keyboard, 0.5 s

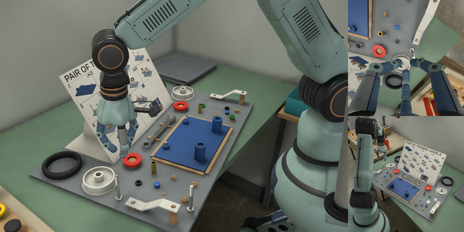R -129 478 614, 1 100 0, -63 0 -78, 21, tips 0 -18 147, 16 9 146, -16 9 146. Base. Camera 644, 0 53 85, 100 0 0

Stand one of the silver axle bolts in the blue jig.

> a17 f17 s20 e1 x1
